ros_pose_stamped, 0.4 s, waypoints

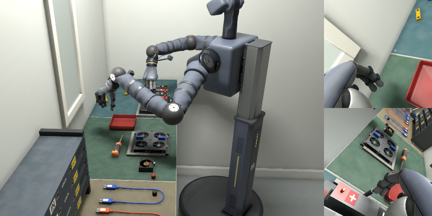R 374 213 130, 1 -1 -100, -56 83 -1, 52, tips 14 14 124, 22 79 125, 9 83 125, -10 41 65, -21 40 59. L 400 532 149, 0 0 -100, -100 0 0, 42, tips 15 -19 124, 24 -75 126, 6 -75 125, -10 -41 66, -21 -39 59. Base. Camera -726 1514 874, 56 -70 -45, -78 -63 0
right_pose: {position: {x: 0.3741, y: 0.2131, z: 0.1302}, orientation: {x: -0.294, y: 0.956, z: -0.004, w: 0.003}}
right_gripper: {position: 0.0518}
right_thumb: {thumb_x: 0.0143, thumb_y: 0.0142, thumb_z: 0.1240}
right_index: {index_x: 0.0222, index_y: 0.0793, index_z: 0.1246}
right_middle: {middle_x: 0.0085, middle_y: 0.0827, middle_z: 0.1251}
right_ring: {ring_x: -0.0101, ring_y: 0.0411, ring_z: 0.0650}
right_little: {little_x: -0.0212, little_y: 0.0396, little_z: 0.0589}
left_pose: {position: {x: 0.4002, y: 0.5317, z: 0.1494}, orientation: {x: 0.706, y: -0.708, z: 0.002, w: 0.002}}
left_gripper: {position: 0.0418}
left_thumb: {thumb_x: 0.0149, thumb_y: -0.0185, thumb_z: 0.1242}
left_index: {index_x: 0.0238, index_y: -0.0755, index_z: 0.1255}
left_middle: {middle_x: 0.0062, middle_y: -0.0752, middle_z: 0.1249}
left_ring: {ring_x: -0.0103, ring_y: -0.0406, ring_z: 0.0663}
left_little: {little_x: -0.0212, little_y: -0.0393, little_z: 0.0595}
base: {forward: 0.0000, left: 0.0000, turn_left: 0.000}

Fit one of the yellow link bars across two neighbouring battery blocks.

right_pose: {position: {x: 0.4181, y: 0.1885, z: 0.1446}, orientation: {x: -0.174, y: 0.985, z: -0.001, w: 0.001}}
right_gripper: {position: 0.0432}
right_thumb: {thumb_x: 0.0153, thumb_y: 0.0173, thumb_z: 0.1245}
right_index: {index_x: 0.0232, index_y: 0.0756, index_z: 0.1256}
right_middle: {middle_x: 0.0067, middle_y: 0.0759, middle_z: 0.1251}
right_ring: {ring_x: -0.0101, ring_y: 0.0401, ring_z: 0.0657}
right_little: {little_x: -0.0213, little_y: 0.0386, little_z: 0.0597}
left_pose: {position: {x: 0.4003, y: 0.5307, z: 0.1505}, orientation: {x: 0.706, y: -0.708, z: 0.001, w: 0.002}}
left_gripper: {position: 0.0421}
left_thumb: {thumb_x: 0.0149, thumb_y: -0.0181, thumb_z: 0.1245}
left_index: {index_x: 0.0228, index_y: -0.0762, index_z: 0.1253}
left_middle: {middle_x: 0.0068, middle_y: -0.0754, middle_z: 0.1248}
left_ring: {ring_x: -0.0103, ring_y: -0.0407, ring_z: 0.0664}
left_little: {little_x: -0.0216, little_y: -0.0394, little_z: 0.0594}
